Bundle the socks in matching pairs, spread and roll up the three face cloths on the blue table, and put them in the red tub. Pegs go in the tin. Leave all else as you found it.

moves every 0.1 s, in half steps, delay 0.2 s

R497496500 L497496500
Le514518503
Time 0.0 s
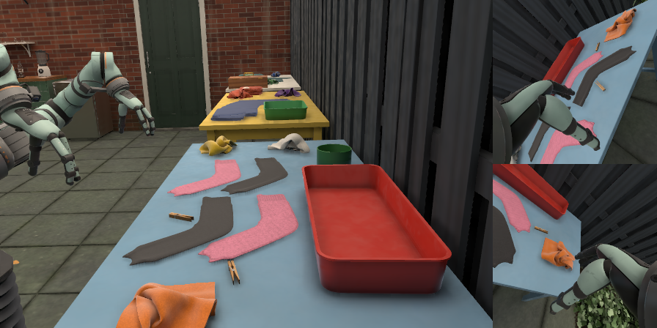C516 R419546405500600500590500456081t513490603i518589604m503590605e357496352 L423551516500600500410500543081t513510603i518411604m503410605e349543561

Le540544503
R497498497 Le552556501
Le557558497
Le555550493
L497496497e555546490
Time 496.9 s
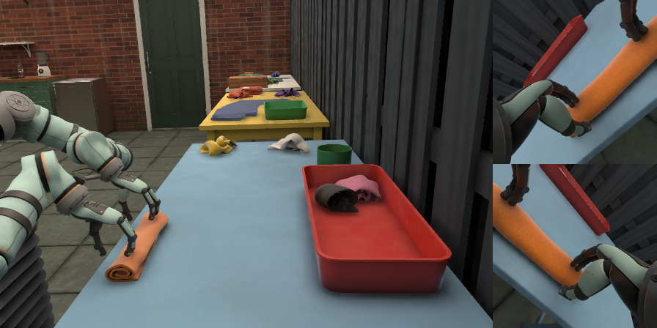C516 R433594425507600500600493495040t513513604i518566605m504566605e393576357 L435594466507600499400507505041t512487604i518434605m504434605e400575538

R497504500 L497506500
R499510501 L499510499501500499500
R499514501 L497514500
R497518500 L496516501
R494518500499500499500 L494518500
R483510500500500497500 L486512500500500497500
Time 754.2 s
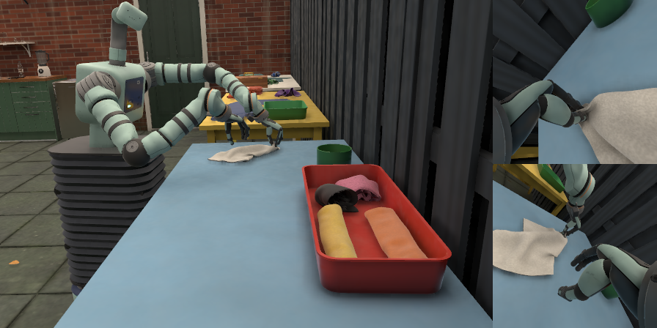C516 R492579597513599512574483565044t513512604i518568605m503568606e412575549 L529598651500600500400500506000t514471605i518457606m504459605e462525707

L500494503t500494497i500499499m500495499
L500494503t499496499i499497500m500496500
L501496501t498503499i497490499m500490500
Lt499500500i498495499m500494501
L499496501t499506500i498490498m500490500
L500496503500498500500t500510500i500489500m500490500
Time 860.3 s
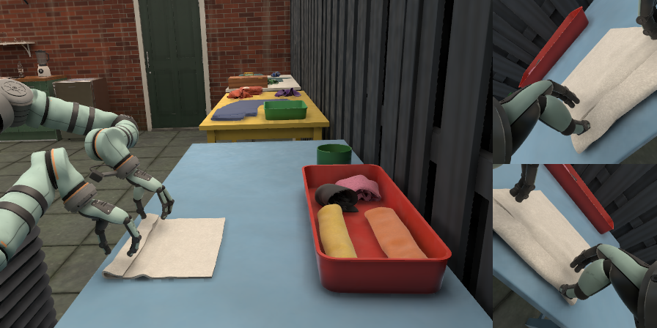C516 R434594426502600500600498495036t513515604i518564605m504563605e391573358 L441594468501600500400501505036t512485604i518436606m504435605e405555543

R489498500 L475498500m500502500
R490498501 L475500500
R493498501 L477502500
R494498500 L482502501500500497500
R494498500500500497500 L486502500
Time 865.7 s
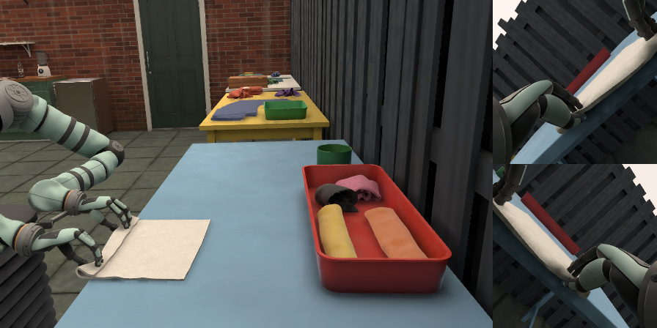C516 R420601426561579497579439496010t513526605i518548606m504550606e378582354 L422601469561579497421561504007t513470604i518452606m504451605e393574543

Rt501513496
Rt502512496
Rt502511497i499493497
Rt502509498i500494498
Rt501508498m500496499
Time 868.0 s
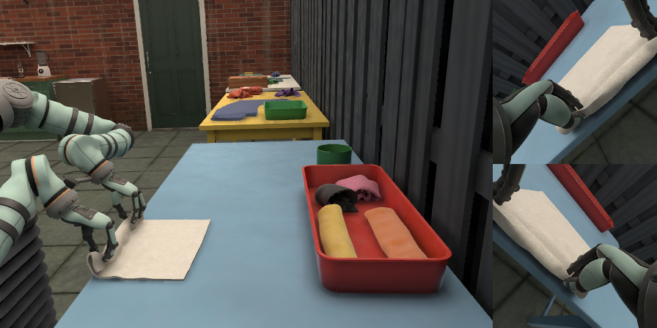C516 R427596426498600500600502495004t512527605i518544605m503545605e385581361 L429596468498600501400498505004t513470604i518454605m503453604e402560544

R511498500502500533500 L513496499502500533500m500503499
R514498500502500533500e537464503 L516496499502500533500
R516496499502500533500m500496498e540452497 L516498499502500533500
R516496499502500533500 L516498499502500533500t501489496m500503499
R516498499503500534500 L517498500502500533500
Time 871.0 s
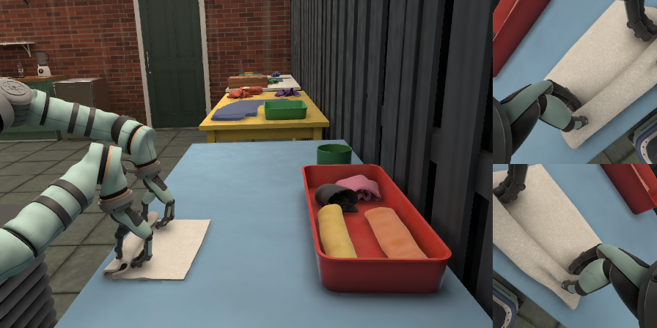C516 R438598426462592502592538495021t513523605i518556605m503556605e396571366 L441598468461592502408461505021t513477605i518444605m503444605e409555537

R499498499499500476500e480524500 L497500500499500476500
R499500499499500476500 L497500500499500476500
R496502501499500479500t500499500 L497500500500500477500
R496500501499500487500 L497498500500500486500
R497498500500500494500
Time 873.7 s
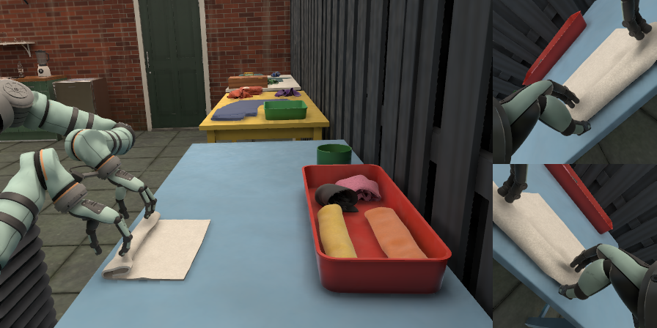C516 R430594426503600500600497495038t513514605i518564605m503564605e385581362 L432593468504600500400504505038t512486604i518436605m503435605e402561543

R500512500 L500514500
R500518500 L500518500
R497520500501500499500 L499520499
R489514500500500497500 L492514500499500499500
R482508501500502494500 L482508501497500494500
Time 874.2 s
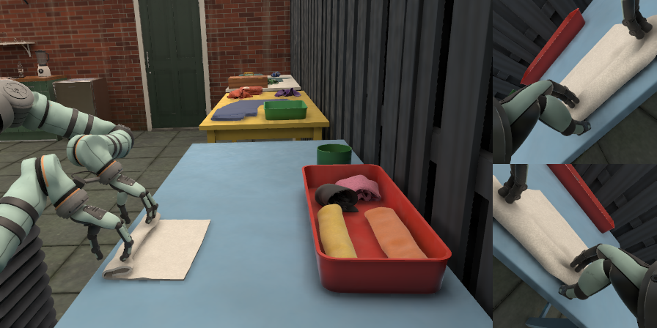C516 R430597426503600500600497495038t513514605i518565605m503564605e384581361 L432597468503600500400503505038t512486604i518436605m503435605e401563543

R476506501499502490500 L473506501499500490500
R472506500499500484500 L470504501500500486500
R470506501500500480500i500498500 L470506501500500480500
R470508501499500476500 L469508500500500475500m500502500
R472508500499500473500i500497500 L472506500500500472500
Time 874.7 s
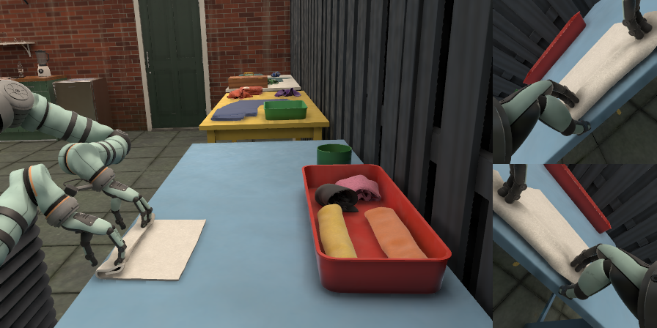C516 R426600426512599499599488495039t513514605i518566605m503565605e380584359 L428600468511599499401511505039t512486604i518435605m503434605e398567544

R476508501499500473500e490496482 L475508500499500470500i500502500
R479508501499500473500i500496500 L480508500497500472500
R482508501499500473500m501499500 L483508500499500473500m501503500e490510501
R483510500497500472500 L483508500500500472500e493510499
R484508501499498473500i500496499 L484506501499500473500
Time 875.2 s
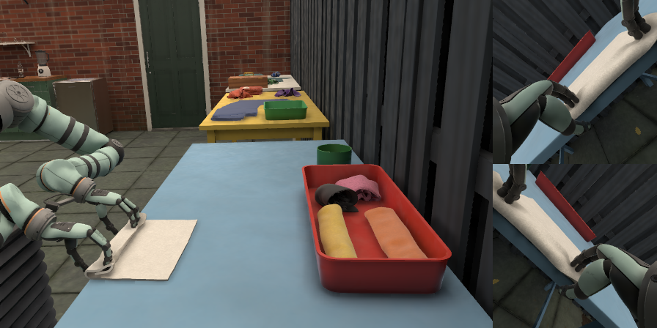C516 R420601427537593498593463495040t513514605i518566606m503565605e375585356 L423602468537593498407537504039t513486604i518435605m503434605e391574545

R484506501499498476500i499495499 L486506500499500476500
R486506500500500480500m500498499 L487506499500500480500i500503500
R492504500500500486500 L489504500500500486500m499503499
R494502500499500490500 L493502501499500490500
hold
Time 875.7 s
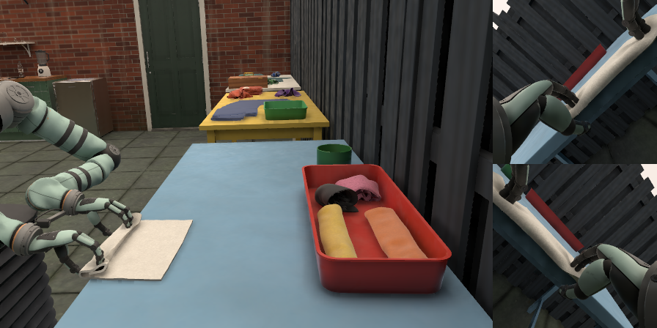C516 R417603427559581497581441496039t513513605i517565605m504565605e373585354 L419603469559581497419559504039t513486604i518435605m504435606e388578544

R497500500i500496500 L497500500
R497500500500500500500m499498500 L497500500500500500500
hold
Rt500503500i500495500m500497501 L500498500t500497500i500504500m500504500
R501498499t500505500i500494500m500495500 L503498500t500495500i500505500m500505500
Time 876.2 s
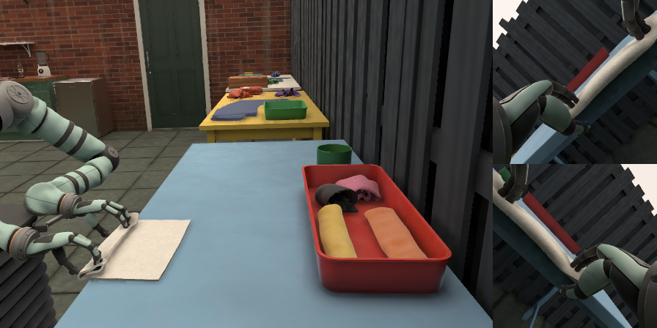C516 R417603427562579497578438496038t513514605i517564605m504565605e372586354 L419604469562579497421562503038t513486604i518436605m503436605e388578544

R503496500t500505500 L503496500t500495500i500505500
R503496500t500505500i500494500m500494500 L503496500t500495500i500506500m500505500
R504496499t500504500i500494500 L504496499t500496500i500506500m500505500
R504496499t500504500i500493500m500494500 L504496499t500496500i500507500m500505500
R503496500t500505500i500492500m500494500 L503496500t500496500i500507500m500505500
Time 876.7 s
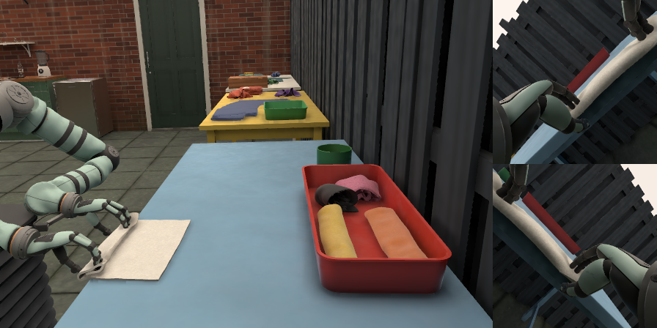C516 R417603427562578497578438496030t513519605i517561606m503561605e373585354 L419603469562579497421562504030t513481605i518439606m503439605e388578544

R503496500t500505500i500492500m500494500 L503496500t500496500i500508499m500505500
R503496500t500504500i500491499m500493499 L506496500t500496500i500509499m500506500
R503496500t500505500i500491499m500493499 L506496500t500496500i500508499m500506500
R503498500t500505500m500493499 L503496500t500495500m500506500
R503498500t500506500i500496499 L503496500t500495500m500506500
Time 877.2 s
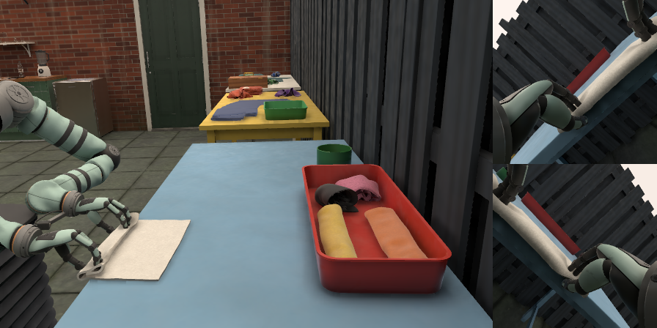C516 R418602427562578497578438496017t513525605i518554607m503554606e373585354 L421602469562579497421562503018t513476605i518447606m503445606e389577544

R503496500t500505499i500493498m500497499 L503496500i500503499m500503499
R504496499t500510497i500490497m500495498 L504496499t500495498i500507498m500503498
R504496499t501513495i499487496m501494497e510494499 L504496499t501490497i499510498m501505498e511492497
R504496499t500512496e511494500 L503496500t501488496i499511497m501506498
hold
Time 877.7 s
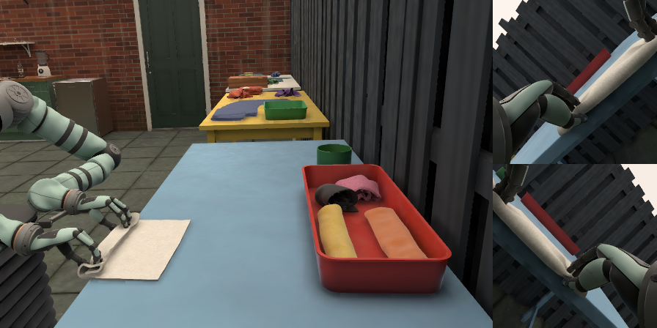C516 R419601427562579497578438496009t513528605i518549606m503550606e374585354 L422601468561579497421562503010t513472605i518450606m503450606e389577544

R501498499m500496499
Rt500510497
hold
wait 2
R503496500500500506500t500509497 L500496500501500504500
R504490499501500510500i500490497 L503490500501500510500
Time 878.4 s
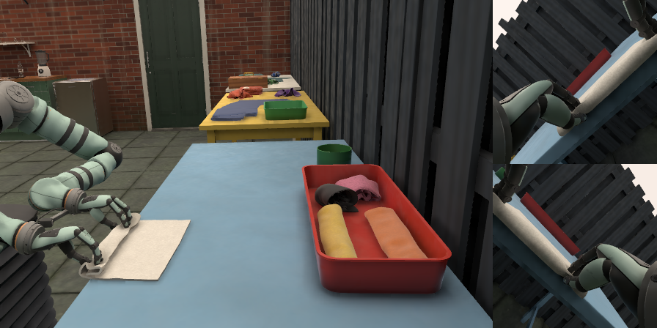C516 R420600427562579497579438496005t514531604i517548606m504548605e375584354 L422601468561579497421562504007t513471604i518452606m504451605e390576544

R508486497501500516500t500508498m500497499 L507486499501500516500
R511484497500502520500i500491497 L508482500501500518500
R513482499500502525500e509498508 L511482500503500525500
R513482499501500530500t499507498i499493498 L511484500503500531500
R513484499502500533500t499506498i499494498m500498499 L513484499502500533500e516482499
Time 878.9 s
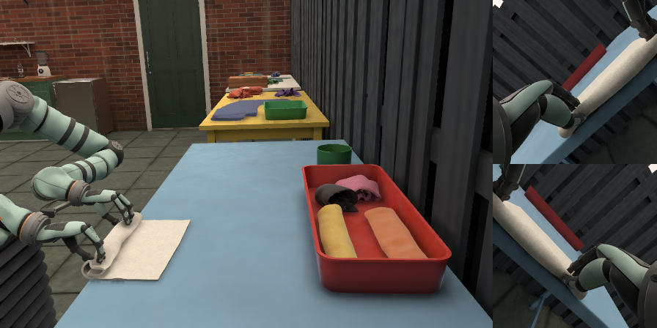C516 R423598426547588497588453495005t514530605i518546606m504548605e376584355 L424598468548588498412548505006t513471604i518453606m504452605e392574545

R513486499502500533500t499505498i499495498 L514484500502500533500e520480497
R514488500502500533500t499504499 L514486500502500533500e520482494
R514490500503500534500i500496499m500499500 L514490500502500533500e520482494
R514492500503500534500 L514492500502500533500e521478493
R513492499502500533500t500506499 L513494499502500533500
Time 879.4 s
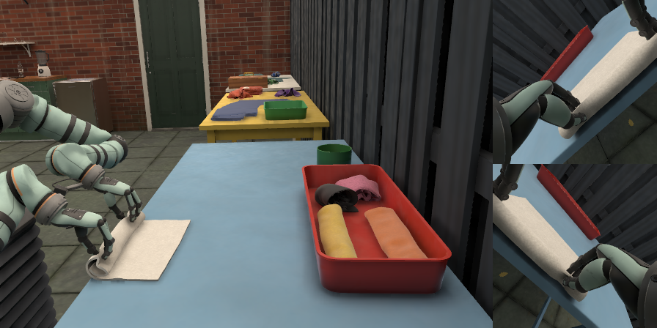C516 R426595426517599499598483495006t513528605i518546606m503547605e379586361 L428595468518598500402518505006t513471604i518453606m504452605e397570543

R513494499502500533500t500505499 L516494499500498534500
R514496500502500533500e524490527 L516496499502500535500
R516498501502500533500e538472510 L516496499503500534500
R517498500502500533500e547456493 L516496499502500533500t501488496
R516496499502500533500e548448486 L516496499502500533500
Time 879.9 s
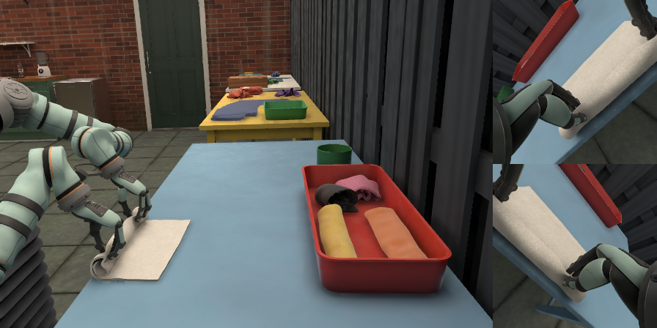C516 R429595426488599501599512495006t513528605i518545606m503547605e382586368 L431595468488599501401488505006t513471605i518453606m504452605e401564542

R516496499502500533500t499504499e547444487 L516498499502500533500
R516496499502500533500e541446490 L517498500502500533500
R517498497503500534500e537452497 L518498499502500533500
R518500499503500534500t500504499 L518500499502500533500
R518502499502500533500 L518502499502500533500
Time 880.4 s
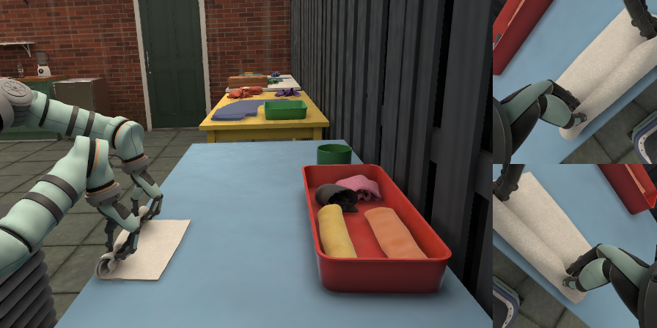C516 R433595426458591501590542495006t513528605i518545606m503547605e395572365 L435595468458590503410457504006t513471605i518453606m504452605e406559538

R518504499503500531500 L518504499502500533500
R517506500503500531500 L517508500500498531500
R514508500503500528500 L514508500501498527500
R513506499501500521500e517480520 L513506501501500521500
R507504499501500516500e514482514 L508504500501500516500
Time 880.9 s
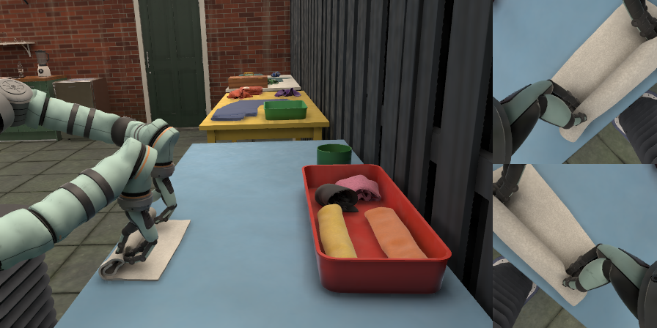C516 R438597426429571504571571496006t513528605i518545606m503547605e403562370 L440597468430571504429430503006t514472605i518453606m504452605e412554529

R504502499501500510500 L504500499500500511500
L501500499
hold
R499496499500500500500
hold
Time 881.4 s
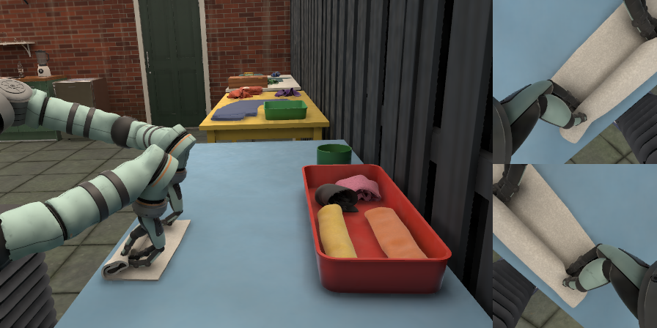C516 R440598426423564504564577497006t513528605i518545606m503547605e405560372 L442598467423564504436423503006t514472605i518453606m504452605e413553525

R497498500
R497498500
L497496500
R497494500499500496500i500498499 L497496500500500494500t500489497i499507497
R494492500497500486500t500503499i500501500m500501500 L496496501500500486500t500494498i500503498m500500499
R492494500499500479500t500500499i500505500m500504500 L494496500497500480500t499500499i500496499m500496500e489516514
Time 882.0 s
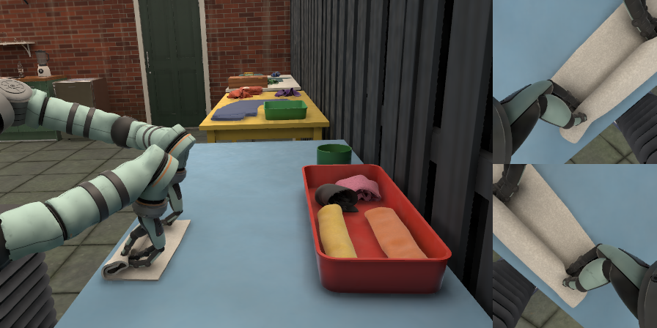C516 R440597425424565504565576497006t513528605i518545606m503547605e405560372 L442598467425566504435424503006t514472605i518453606m504452605e413554526

R494496500500500477500i499506499m500504500 L496496499497500477500t499502500i500495500m500495500
R500498500500500477500t500499499i499506499m500504500 L499496501500500477500t499504500i500494500m499495500
R501500499499500479500t500498500i499506499m500503500 L500496500499500479500i500495500
R501500499499500479500t500496500m500504500 L500498500499500479500t500504500i500496500m500497500
R500498500499500479500i500502500e486522497 L500496500500500477500t500502500i500498500
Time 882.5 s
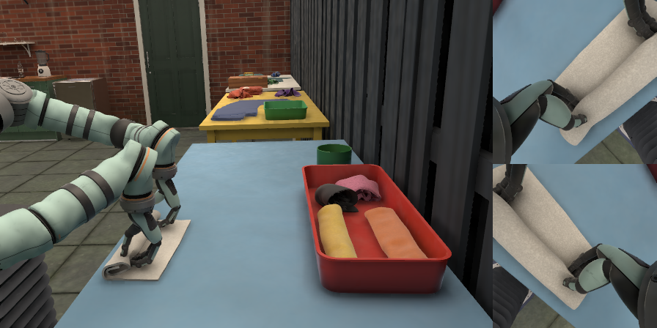C516 R440598425439579503579561496013t513527604i517553605m503552605e402563368 L442598468439580503421439504016t513475604i518446605m503446605e410557531

R500496500499500479500t500496500i501503501m500504500 L500496500500500477500t500503500i500498500m500497500
R500496500499500476500m500502500 L499496499499500479500t500502500e487520507
R500496500499500476500t500497500i500503500m500503500 L500496500499500479500t500503500i500498500m500497500
R500496500499500479500 L500498500499500479500
R500498500499500479500t500498500 L500498500500500477500
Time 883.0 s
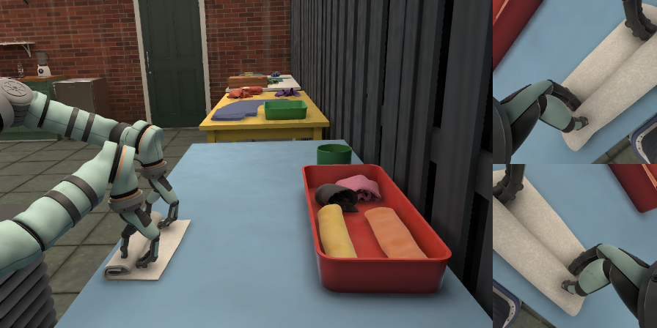C516 R441598425456590502590544495022t513522604i518557606m503556605e398568366 L443598467456590502410456504022t512478604i518443605m503443605e408560533

R499498501499500479500 L499498499500500477500
R497498500499500479500 L497498500499500479500
R497498500500500477500 L496500501499500479500
R497498500500500483500 L497498500500500483500
R497498500 L497498500500500492500
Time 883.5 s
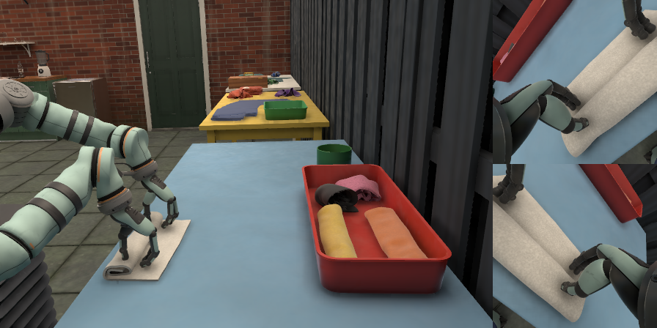C516 R442598425475597501597525495026t512520604i517558605m503558605e395572364 L444598468475597501403475505026t512480604i518442605m503441605e404563536

R497500500499500499500
hold
hold
R497490500500500497500 L497492500500500497500
R497484500500500494500 L496484499
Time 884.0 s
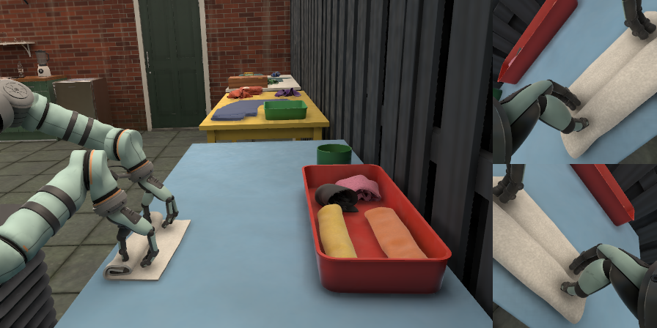C516 R442599425481598500598519495026t513520604i517558605m503558605e393573364 L444599468481598501402481505026t513480604i518442605m503441605e403565537

R497480500501500493500 L496480499500500494500
R494478500500500492500t500498500i500503500m500503500 L494476500500500492500t500503500i500497500m500497500
R483474500500500492500t500493500i500507500m500507500 L486474500499500490500t500507500i500492500m500493500
R473474501499500490500m500507500e494506497 L475476500499500490500i500493500
R466482503499500487500 L466482500500500489500
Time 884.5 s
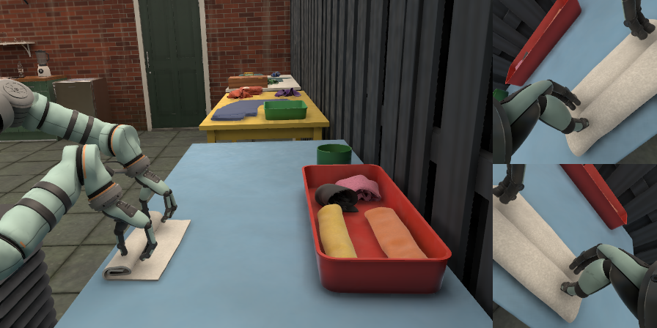C516 R441594425487599501599513495031t512518604i518561605m503561605e393573362 L443594467487599500401487505031t512482604i518439605m503438605e403563539

R463490503500500486500 L465488502500500486500
R466494500500500486500 L467496502500500486500
R470500501499500487500 L472500500501500487500
R479502501499500490500 L479502501500500492500
R484502501500500494500 L484502501499500493500
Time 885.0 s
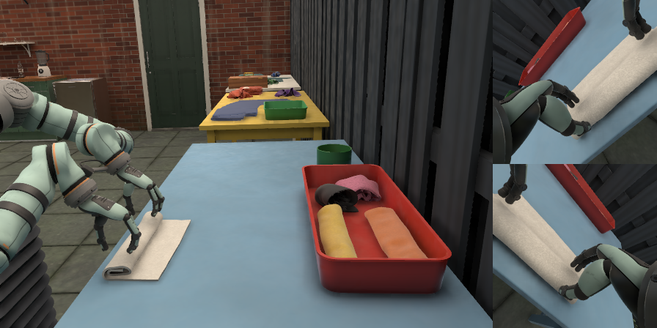C516 R433592426499600500600501495040t512513604i518565605m503566605e390576361 L436592468499600500400499505040t512487604i518434605m503434605e402564541

R490500501500500497500
L496498499
hold
hold
R497500500 L499500501
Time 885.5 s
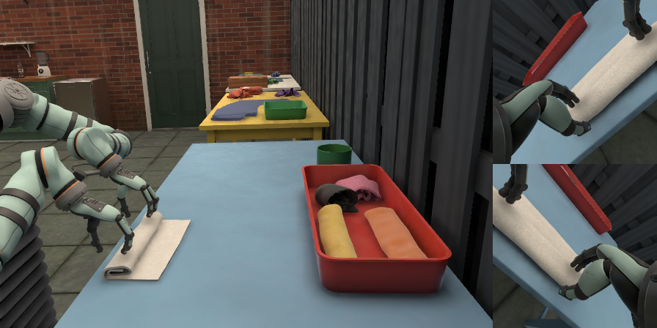C516 R431593426504600500600496495040t512513604i518565605m503566605e387577360 L433593468503600500400503505040t512487604i518434605m503434605e400566542

R497504500 L499504501
R499510499 L497510500
R499514499 L499514499
R497518500 L499520499501500499500
R497520500 L497522500
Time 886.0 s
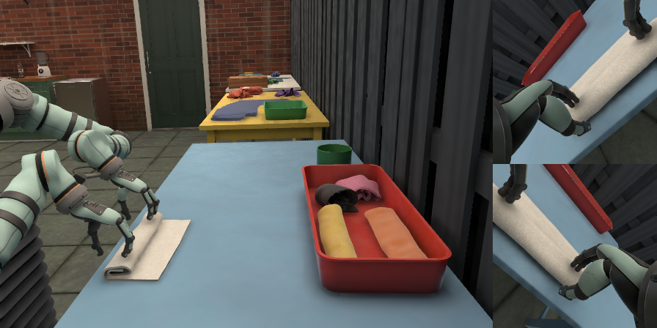C516 R431595426504600500600496495040t512513604i518565605m503566605e387578360 L433595468503600500400503505040t512487604i518434605m503434605e399567542

R492516500499500499500 L489516500
R482510501499498496500 L482510501500500497500
R475506500500498492500 L475506503500500492500
R472506500500500489500m500499500 L469506503499500487500
R467506502499500482500m500498500 L467506502499500482500i500502500
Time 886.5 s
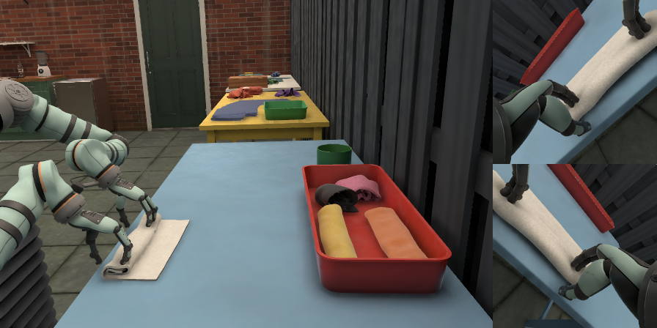C516 R429599426506600499600494496041t512513604i518566605m503567605e384580359 L431599468506600500400506505041t512487604i518433605m503433605e397570542

R467508502499500476500 L467508502500500475500m500502501
R470508501499500473500 L469510500500500472500i500503500
R473508501499500470500e487502487 L473510501500500472500
R477510500499500470500i500498500m500497499e491498486 L477508500499500473500
R482510501500500472500e490500490 L482510501499500473500i499504500m500503500
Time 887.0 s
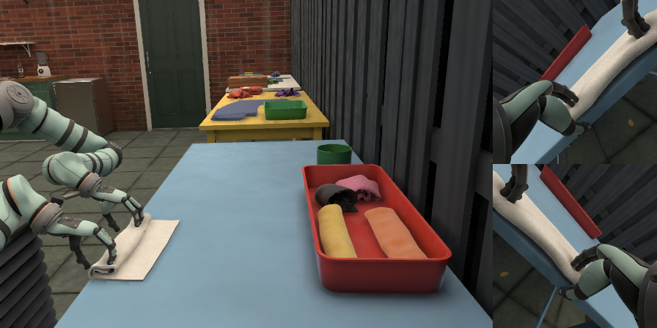C516 R422600426528596498596472496042t512513604i518567605m503567605e378583356 L424601468528596499404528505042t512487604i518433605m503433606e390576544

R482508501500500472500i500497500e491502494 L482510501499500470500m500504499
R483508500499500473500m500497500e493502496 L482508501499500473500i499504500
R484508501499500476500e494502497 L484508501499500476500i500504500
R486506500500500480500i500497500e496502499 L487508501500502480500i500504500
R489504500500500486500m501496500 L489504500500502486500i500504500
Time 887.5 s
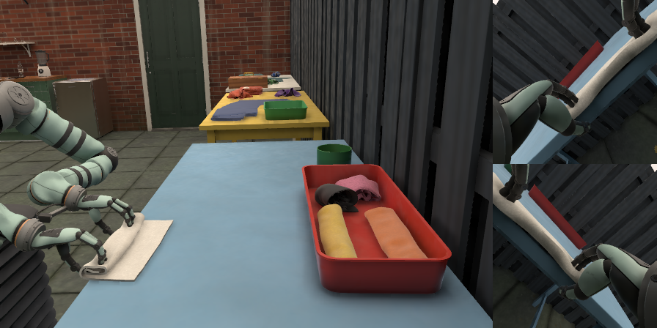C516 R418602427553585497585447496041t512513604i518567605m503567605e376584354 L420602469553585498415553504041t512487604i517434605m503434605e386579545

R493504499499500490500i500496500 L493504501499500490500
L496502501m500504500
hold
hold
Rm499497500 Lm500503499
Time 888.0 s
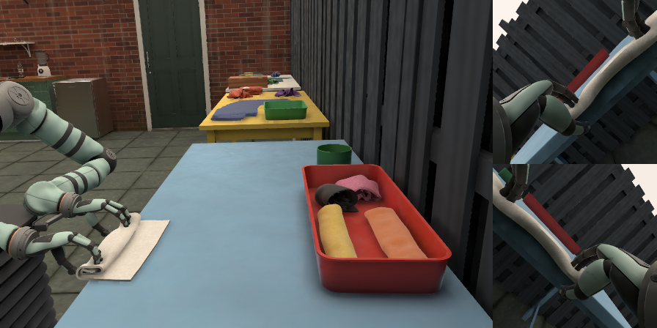C516 R417603427562579497579438497040t512513604i518566605m504566605e375584354 L419603469562579497421562504040t512487604i517435606m503435606e385580545

Rt500503500i500495500m499495500 Lt500497500i500506499m500505499
R500498500t500505500i500494500m500494500 L500500500t500495500m500506499
R503496500 L503498500i500506500m500505500
R504496499t500504500i500494499m500494499 L504498501t500496500m500505500
R504498499t500504500i500493499m500494499 L504498501t500496500i500505500m500505500
R504498499t500504500i500494500m500494500 L503496500t500496500i500506500m500505500
R503496500t500504500m500494500 L504496501t500496500i500506500m500505500
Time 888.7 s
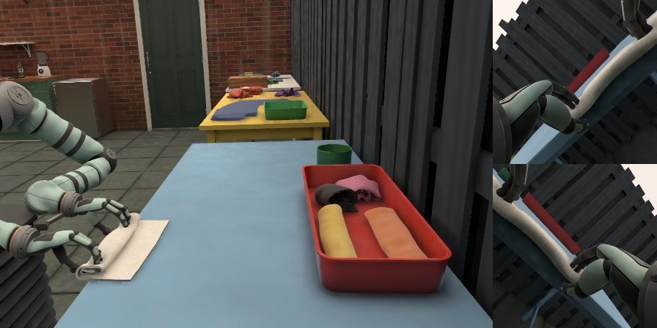C516 R417602427562579497579438496031t513518604i518561605m504562606e375584354 L419602469562579497421562504031t513482604i518439606m503439605e385580545

R503496500t500504500i499494500m500494500 L506498500t500496500i500506500m500505500
R504496499t500504500i499493499m500493499 L504498499t500496500i500507500m500506500
R504496499t500504500i500493499m500493499 L504496501t500496500i500507500m500506500
R504498499t500504500i500493500m500493499 L504496501t500496500i500508499m500506500
R504498499t500505500 L504498499t500495500i500509499m500506499
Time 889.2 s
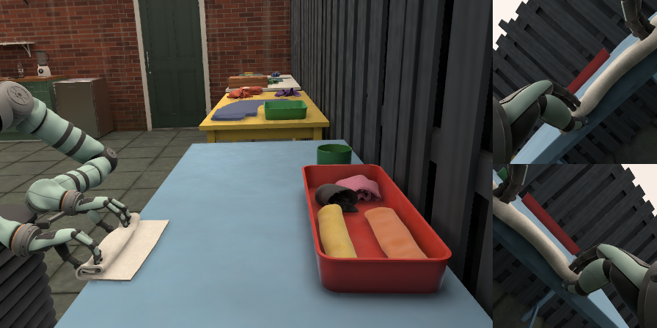C516 R419601427562579497579438497020t513523605i518555606m504556606e376584354 L421601469562579497421562504020t513477605i518445606m503444606e386580545

R503496500t500505500i500493500m500494500 L504498499t500494500i500509499m500507499
R503496500t500507499i500492499m500499499 L504498501t500493499i500503499
R506496500t500508499i500491499 L506498500t500492499m500506499
R506496500t500504499i500493499m500497499 L506496500t500496499i500505499m500502499
R504496499t500508498i499493497m500495499 L506496500t500492498i499509498m500503499
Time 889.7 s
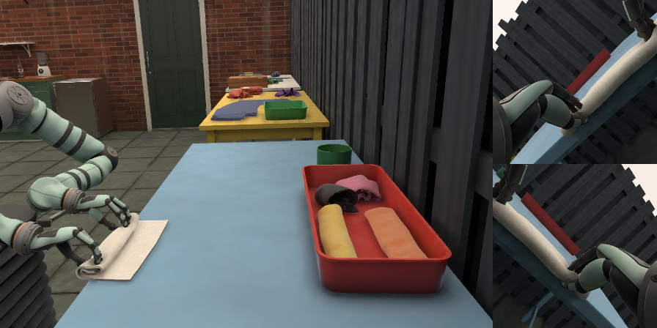C516 R419600427561579497579438497013t513525605i518550607m504553606e376583354 L422601469561579497421561504012t513474605i518450606m503450606e386579545

Rt500512496i499490496m500493498 Lt501488496i499512497m500504498
Rt500515495i499490496m500494498 Lt501486496i499512496m500505498
R500500500
Lt501487496
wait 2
R503496500501500504500 L501494501501500504500
R504492499501500510500 L503490500500500508500
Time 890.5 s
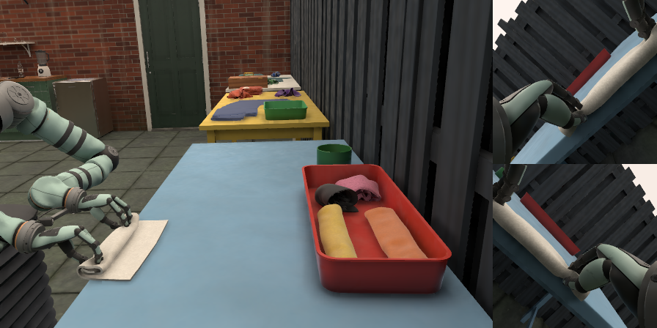C516 R420600427561579497579438496008t514529604i519547606m503550605e377583354 L423600468561579497421561504008t513472605i518452606m503451606e387578545

R507486499500500514500e508494503 L506486500500498514500e508492497
R508482500500502520500e511494506 L508482500501498518500i499511496
R511482500501502527500e509498508 L511480500503498525500
R514482500501500530500 L513480499501500530500
R514482500501500530500 L513482499500500531500
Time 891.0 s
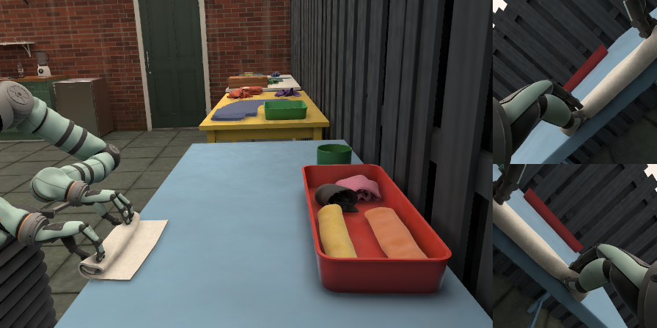C516 R422598426552585497585448496007t514529604i519547606m503549605e378582354 L424598469553585498415553504007t513472605i518453606m503451605e388577545

R514482500502500533500 L514484500502500533500t501487496
R516486499502500533500 L514486500503500531500
R516488499503500531500e514502523 L516486499503500531500e520490486
R514490500503500531500e517500523 L516490499502500533500e524486487
R516492499500500531500e517500525 L516494499502500533500e521484487
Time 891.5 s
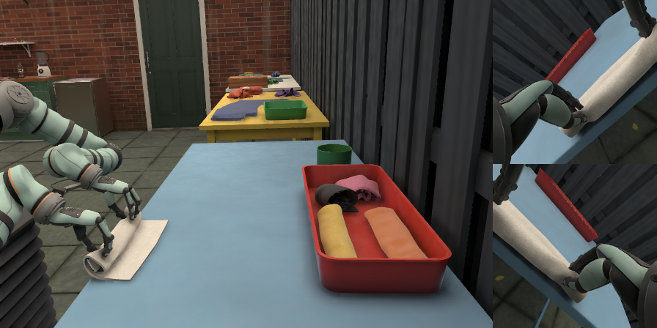C516 R425594426525597499597475495007t514528605i518547606m504548605e379584359 L427594468525597499403525505007t513472605i518453606m503452605e391577542

R516494499500500531500e518498527 L516494499500500531500
R514496500502500533500e524490521 L516494499500500531500
R516496499503500531500e535474507 L517496500503500531500
R517496500503500531500e542456494 L517496500503500531500
R518498499502500533500e545448489 L517496500502498533500
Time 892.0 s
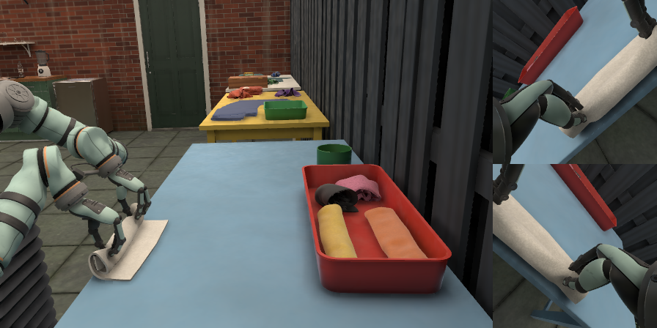C516 R429593426494600500600506495006t514528605i518547606m504548605e384583366 L431593468495600500400495505007t513472605i518454606m503452605e397572539

R517496497502500533500e541446490 L517496500502498533500
R516496499503500531500 L518498499500500531500
R517496500503500531500 L518498499500500531500
R517500500502500533500 L517500500502500533500
R516502499502500533500 L517500500501500530500
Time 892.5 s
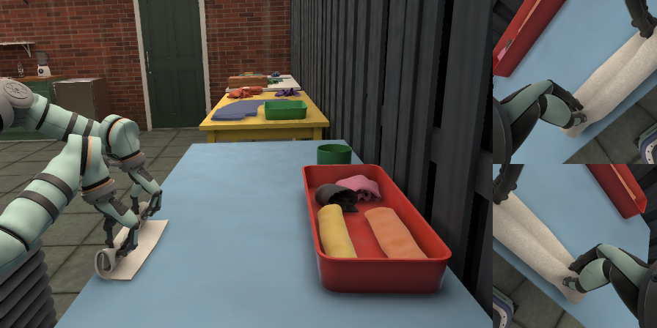C516 R434593426464593502593536495006t514528605i518546606m504548605e395570364 L436593468464593502407464504006t513472605i517454606m503453605e404565535

R517502497503500531500e525466511 L516502499501500530500e517488472
R518504499501500530500 L516504499500500531500
R518506499501500530500 L518506499500500531500
R516508499501500530500 L517510500501500530500
R513510499503500525500 L514510500501500527500
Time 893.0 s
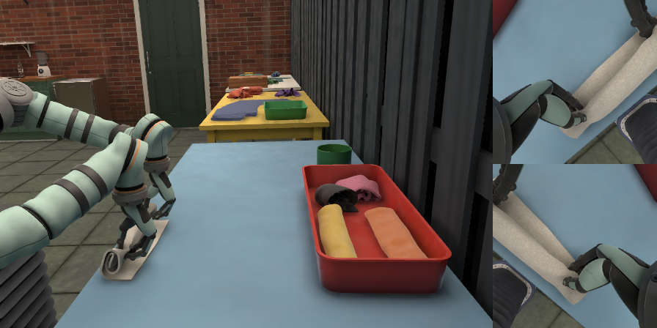C516 R439595426434575503575566496006t513528605i518546606m504548605e404560369 L440594468435576503424435503005t513471605i517454606m503453605e410559527

R511508500501500521500 L511506500501500521500
R507504499501500516500 L507504499500500514500
R504502499501500510500 L504502501500500508500
L500500500501500504500
hold
